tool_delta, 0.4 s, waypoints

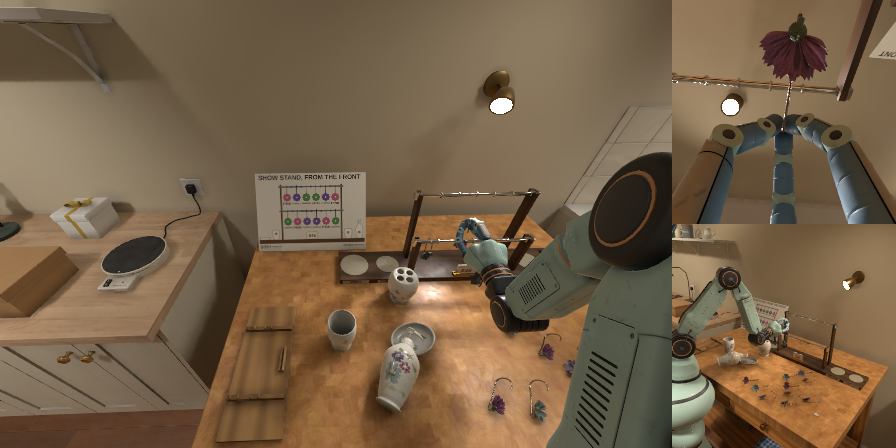R 361 416 531, -1 -10 99, -90 -43 -5, 0, tips 0 -8 147, 6 3 147, -7 4 147. Base. Camera 684, 0 61 79, 100 0 0

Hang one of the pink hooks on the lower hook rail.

R496502551502491497500t500503498i495498497m503499498 B500500500
